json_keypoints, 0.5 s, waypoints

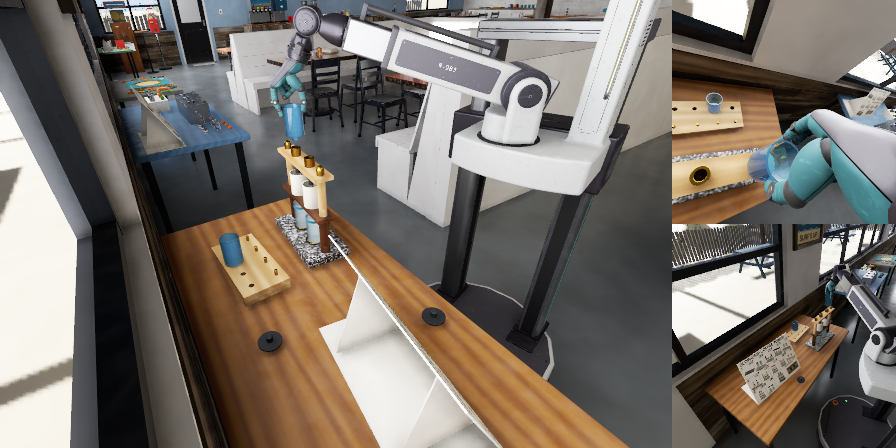R 420 -482 419, -11 19 -98, 50 -84 -22, 50, tips 14 13 122, 24 78 123, 7 79 123, -8 29 65, -17 31 57. Base. Camera 1076 342 683, -59 -60 -53, -69 72 -4
{"arm": {"points": [433.0, -504.2, 536.6, 402.5, -452.5, 427.0, 437.6, -511.2, 411.9], "thumb": [14.5, 13.4, 122.3], "index": [23.7, 78.4, 122.9], "middle": [6.5, 78.5, 122.9], "ring": [-7.7, 28.7, 64.6], "little": [-16.6, 30.8, 56.6]}, "base": [0.0, 0.0, 0.000]}

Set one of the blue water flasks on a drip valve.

{"arm": {"points": [433.7, -504.6, 528.4, 406.1, -459.3, 417.3, 433.8, -505.5, 405.3], "thumb": [17.4, 31.4, 118.3], "index": [22.5, 67.1, 121.7], "middle": [6.5, 69.3, 120.9], "ring": [-7.9, 28.7, 63.1], "little": [-16.5, 30.1, 58.2]}, "base": [0.3, 0.1, 0.000]}
